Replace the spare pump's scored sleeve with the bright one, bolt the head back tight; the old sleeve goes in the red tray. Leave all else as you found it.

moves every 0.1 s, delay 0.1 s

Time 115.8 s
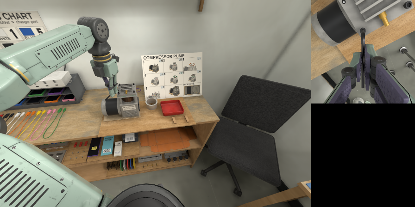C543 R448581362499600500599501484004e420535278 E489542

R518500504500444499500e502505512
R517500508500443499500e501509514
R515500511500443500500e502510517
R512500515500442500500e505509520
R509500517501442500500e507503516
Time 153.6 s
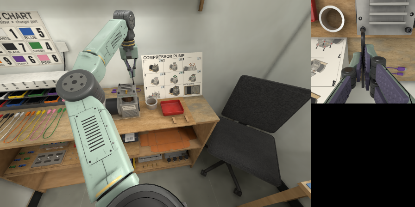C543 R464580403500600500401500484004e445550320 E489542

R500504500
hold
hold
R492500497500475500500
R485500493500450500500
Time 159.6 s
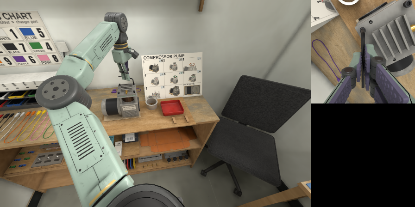C543 R456581397500600500464500407004e437551314 E489542

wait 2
R499500492500476500500
R498500484500452500500
R501500481500443500500
R505500482499443500500
R509500483499443499500
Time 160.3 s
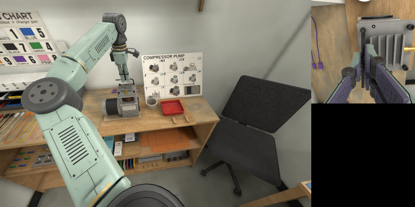C543 R456581389499600501539501408004e431549307 E489542

R512500485499442499500
R515500488500441499500
R517500492500441499500
R519500496500442499500
R520500500499442499500
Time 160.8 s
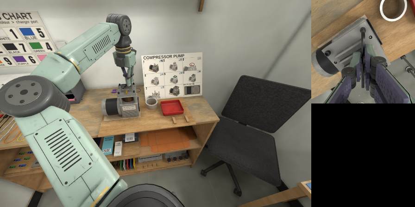C543 R463581384500600500598501480004e430543303 E489542

R519500504500442499500
R518500508500442500500
R516500512501441500500e513495510
R513500514501442499500e511503513
R509500517501442499500e513501513
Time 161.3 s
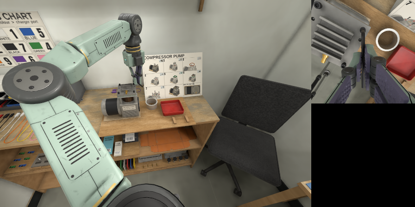C543 R473581388500600500554500584004e437539308 E489542

R505500518501443500500
R501500519501442500500
R498500519501442500500
R493500518501443500500
R491500516501447501500
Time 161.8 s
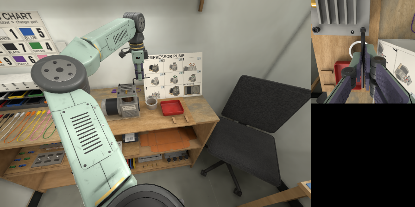C543 R474581398501600500452501588004e446537314 E489542

R494497509500470501500
R499494501500497500500
R505494493501526500500
R508498486501547500500
R507500482500555500500
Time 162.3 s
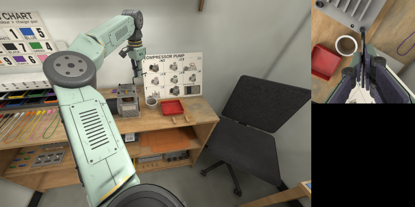C543 R474579397500600501461499592004e446536313 E489542

R503500481499557500500
R499500481499557500500
R496500482500556500500
R492500483500557500500
R488500485500558500500
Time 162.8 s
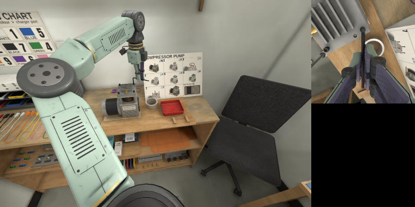C543 R473579387500600501561499579004e436539307 E489542

R485500489499557500500
R483500492499557500500
R482500495500557500500
R481501499500556501500
R481500504500558501500
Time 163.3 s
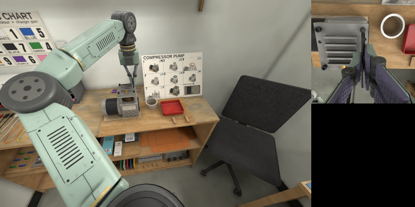C543 R464579384500600500599500485004e430545304 E489542

R483500508500557500500
R485500511500558500500
R487501513500558501500
R491500516500558501500
R494500518501557500500
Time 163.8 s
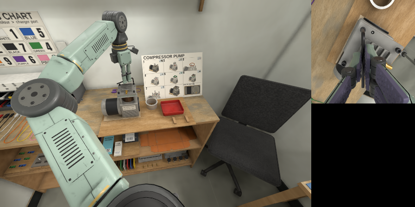C543 R456579390500600500535500406004e432550309 E489542

R498500519501557500500
R501500518501554500500
R502501511500535501500
R501503504e503496501
R500504500e499496497
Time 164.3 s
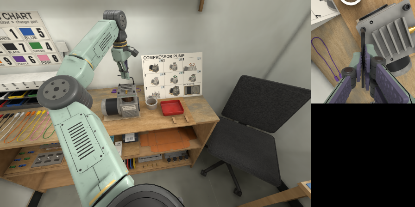C543 R456580397500600499464500407004e438550314 E489542

R500505500501500500500
hold
hold
R500501500
hold
R500501499500496500500
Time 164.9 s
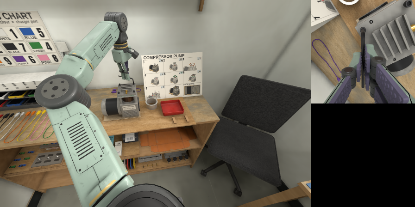C543 R456581397500600500464500407004e437550313 E489542

R499501492500476500500
R498500485500454500500
R501500481500444499500
R505500481499442499500
R509500482499442499500
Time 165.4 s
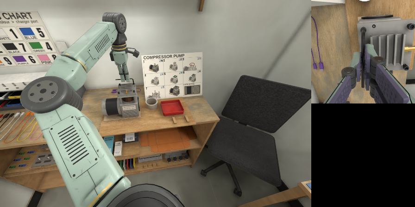C543 R456581389500600501539501408004e431548307 E489542

R512500485499442499500
R516500488499442499500
R518500492499442499500
R519500496500442499500
R519500500500442500500
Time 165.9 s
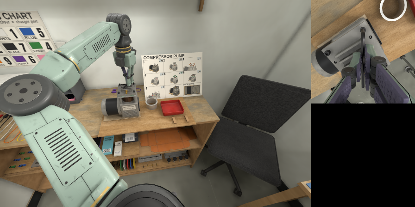C543 R464581384500600500600500490004e430542303 E489542

R519500504500441500500
R518500508500442499500e512492507
R515500512501442499500e510501512
R513500514501442499500e512500513
R509500517501443500500e515495511
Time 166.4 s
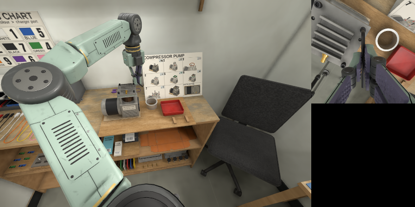C543 R473581387500600500564500577004e437539308 E489542

R506500519501442500500e514502514
R501500520501441500500e513505515
R497500519501443500500
R493500518501442500500
R491500515501447500500
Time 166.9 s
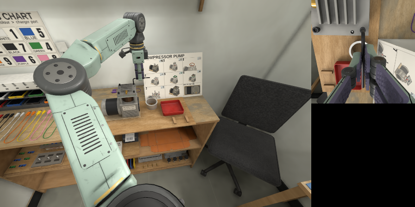C543 R474581398501600500453501588004e445539314 E489542

R494497509501468501500
R499494501501497501500
R505494493500526501500
R508498486500547500500
R507500483500556500500
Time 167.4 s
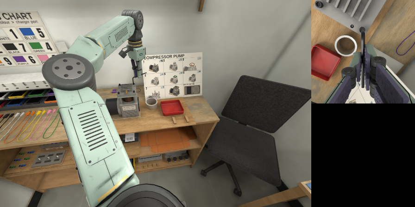C543 R474579397500600501460499592004e445538314 E489542

R503500481499557500500
R499500481499556500500
R496500481499557500500
R492500483500557500500
R488500485500558500500
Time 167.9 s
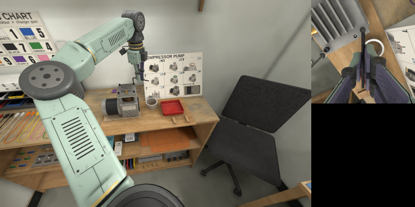C543 R474579388500600501552500586004e436541308 E489542

R485500488499558500500
R483500492499558500500
R482500496500558500500
R481500499500557501500
R481500503500558501500
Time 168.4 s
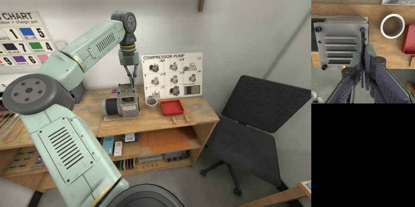C543 R465579384501600501600499495004e430547305 E489542

R482500507500557500500
R485500511500557500500
R488501514500557501500e508496507
R491501517500558501500e511493508
R494499518501557500500
